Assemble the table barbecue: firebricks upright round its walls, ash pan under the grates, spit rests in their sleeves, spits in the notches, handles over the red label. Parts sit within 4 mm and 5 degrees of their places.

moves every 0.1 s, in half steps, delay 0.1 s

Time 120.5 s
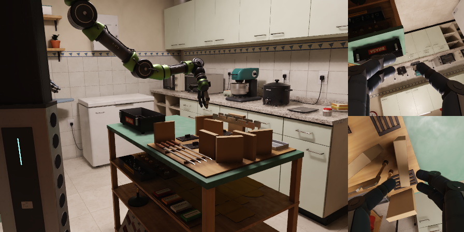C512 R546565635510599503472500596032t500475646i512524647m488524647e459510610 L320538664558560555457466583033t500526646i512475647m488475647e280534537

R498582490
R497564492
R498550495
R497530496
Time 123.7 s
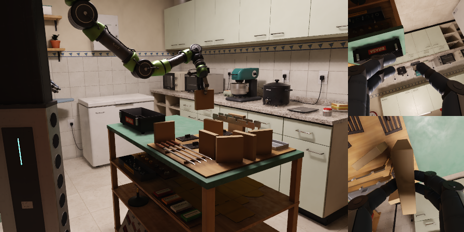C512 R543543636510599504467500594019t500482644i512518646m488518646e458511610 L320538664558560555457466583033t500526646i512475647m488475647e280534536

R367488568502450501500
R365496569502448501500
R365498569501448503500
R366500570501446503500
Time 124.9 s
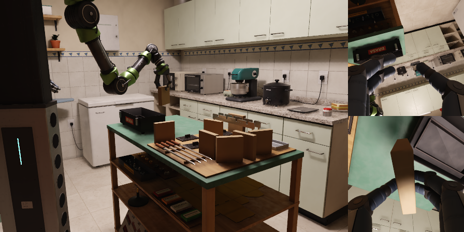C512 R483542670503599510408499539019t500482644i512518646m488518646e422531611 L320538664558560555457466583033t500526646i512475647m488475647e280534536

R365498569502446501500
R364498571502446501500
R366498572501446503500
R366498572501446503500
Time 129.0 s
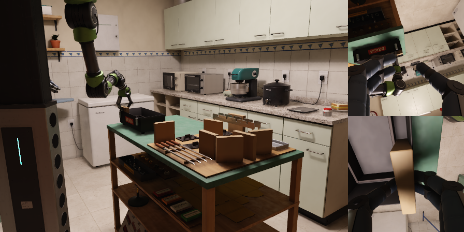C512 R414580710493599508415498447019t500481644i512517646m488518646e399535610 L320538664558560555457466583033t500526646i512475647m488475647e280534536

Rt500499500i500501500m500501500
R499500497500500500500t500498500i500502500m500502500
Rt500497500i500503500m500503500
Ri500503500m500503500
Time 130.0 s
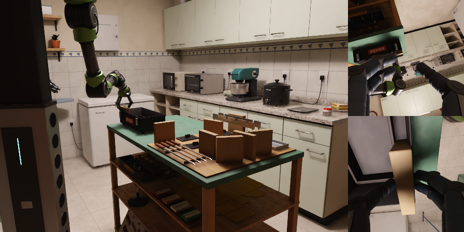C512 R414580709493599508415498447030t500476645i512523646m488523646e399535610 L319538664558560555457466583033t500526646i512475647m488475647e280534536

R501464498m500501500
R502430496500502500500
R507404486500506500500
R527410458502518501500
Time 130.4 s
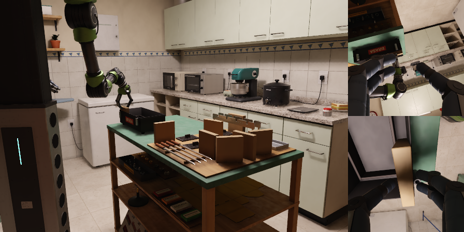C512 R414574709493599508415498447032t500475645i512524647m488524646e399535611 L319538664558560555457466583033t500526646i512475647m488475647e280534536

R548434426502530501500
R565464396504542502500
R573482385504548502500
R576494380504550500500
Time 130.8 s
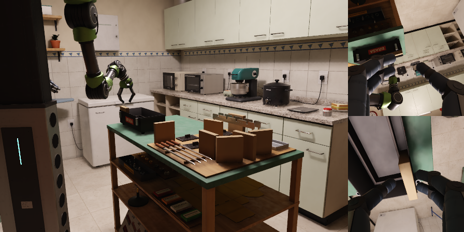C512 R421564699493599511408498462032t500475645i512524647m488524646e400536606 L319538664558560555457466583033t500526646i512475647m488475647e280534536

R576498380504550500500
R577500378503550499500
R576500380503552499500
R579500379503552499500
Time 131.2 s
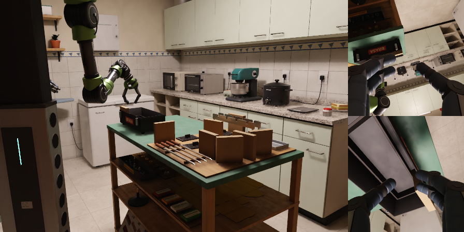C512 R433564680496599515401498488032t500475645i512524647m488524646e400540593 L320538664558560555457466583033t500526646i512475647m488475647e280534537

R576500380503552499500
R577498378504550497500
R577498378504550497500
R576498380504550497500
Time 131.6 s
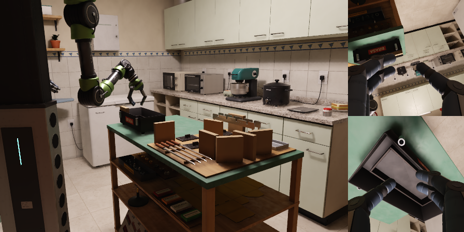C512 R446564662501598517401498515032t500475645i512524647m488524646e399541581 L320538664558560555457466583033t500526646i512475647m488475647e280534537

R576500380504552497500
R576500380504552497500
R576500380502552496500
R576500380502550496500
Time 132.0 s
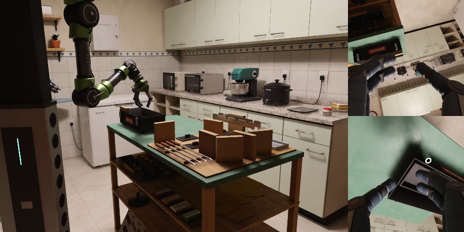C512 R458564643507598519409498542032t500475645i512524647m488524646e395541573 L320538664558560555457466583033t500526646i512475647m488475647e280534537

R576500380502550496500
R577500382503550495500
R577498382503552495500
R577500382501552494500
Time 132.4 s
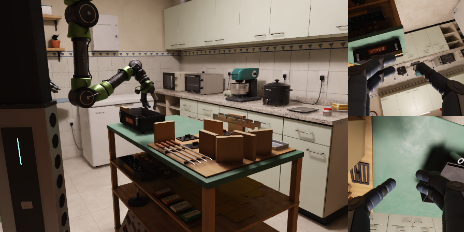C512 R470564624514597518424499565032t500475645i512524647m488524646e391541570 L320538664558560555457466583033t500526646i512475647m488475647e280534537

R576500380500552496500
R578500381500550496500
R573500387500548496500
R555500416500536496500
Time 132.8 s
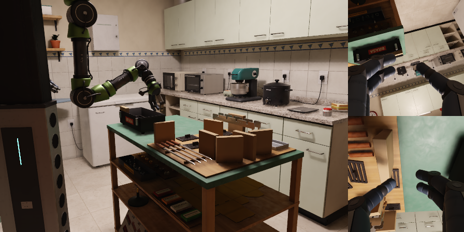C512 R482564606520597515444499583032t500475645i512524647m488524646e391541572 L320538664558560555457466583033t500526646i512475647m488475647e280534537

hold
hold
hold
hold
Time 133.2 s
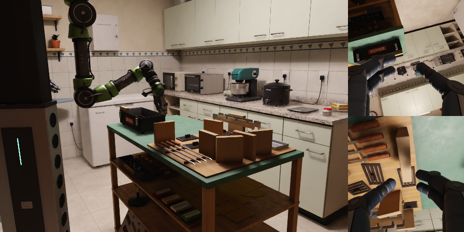C512 R487564597523597512455500589032t500475645i512524647m488524646e393541574 L320538664558560555457466583033t500526646i512475647m488475647e280534537

hold
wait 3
R502500501
hold
hold
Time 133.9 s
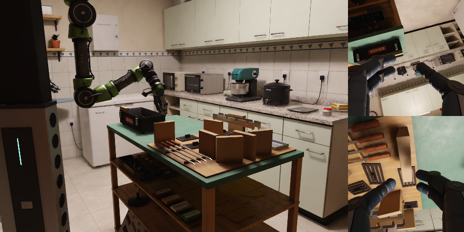C512 R487564598523597512455500589032t500475645i512524647m488524646e393541574 L320538664558560555457466583033t500526646i512475647m488475647e280534537

hold
hold
R498538499
R498574499
R496592500
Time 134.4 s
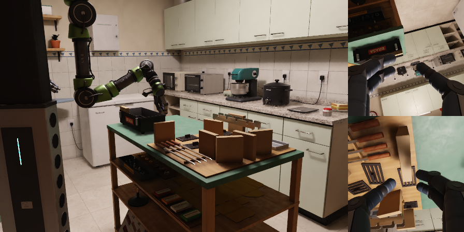C512 R488565598523597512455500589032t500475645i512524647m488524646e393541574 L320538664558560555457466583033t500526646i512475647m488475647e280534537

R496584500
R498564499
R498550499
R498532499
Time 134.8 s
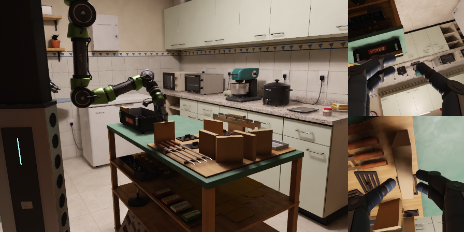C512 R487578598523597512455500589032t500475645i512524647m488524646e389541573 L320538664558560555457466583033t500526646i512475647m488475647e280534537

hold
hold
hold
hold
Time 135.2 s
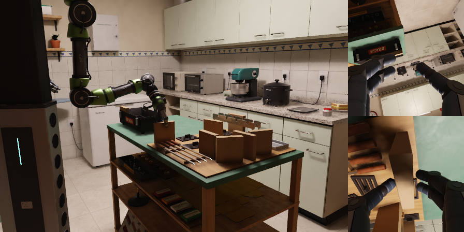C512 R487582598523597512455500589032t500475645i512524647m488524646e389541572 L320538664558560555457466583033t500526646i512475647m488475647e280534537

Rt500504500i500496500m500496500
R501498498t500505500i500495500
Rt500505500i500495500m500496500
Rt500505500i500495500m500496500
Rt500499500i500495500m500496500
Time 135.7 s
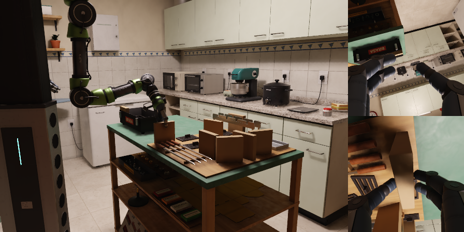C512 R487582598523597512455500589025t500479646i512520647m488521646e389541572 L320538664558560555457466583033t500526646i512475647m488475647e280534537

Rt500499500i500499500m500496500
Rt500506498i500496498m500497499
Rt500518494i500489496m500491497
Rt500526489i500482493m500484494
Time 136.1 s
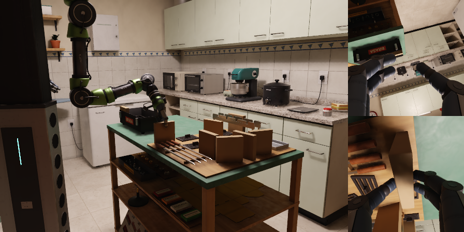C512 R487582598523597512455500589022t500480645i512518647m488518646e389541572 L319538664558560555457466583033t500526646i512475647m488475647e280534537

Rt500525488i500481492m500483493
Rt500522489
Rt500521491i500482493
R498496499t500520491m500484494
R498482499
R498462499
R500426500
